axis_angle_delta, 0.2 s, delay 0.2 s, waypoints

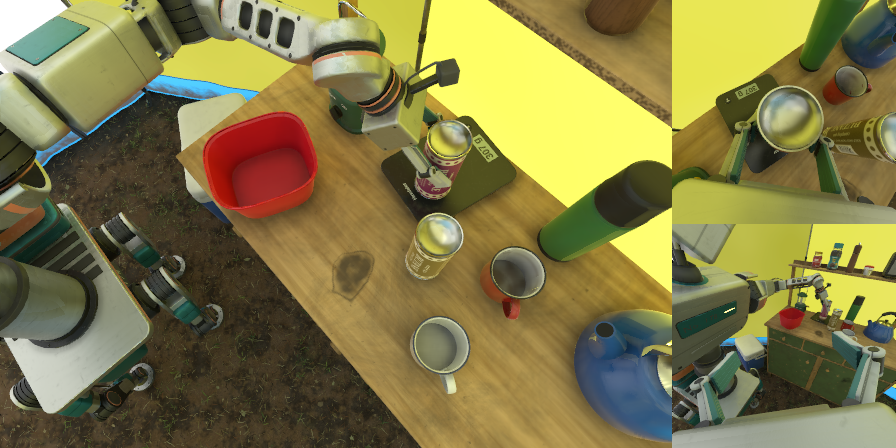R 467 -99 383, -37 88 -29, 84 45 29, 144. L 488 804 138, 46 35 -81, 60 -80 0, 67. Camera 637 492 741, -29 17 -94, 66 75 -7

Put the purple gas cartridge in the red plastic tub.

right gripper: 14.4
left position: -0.4 -0.3 0.8; rotation: 0.58 -0.23 0.78 0.1; gripper: 5.7
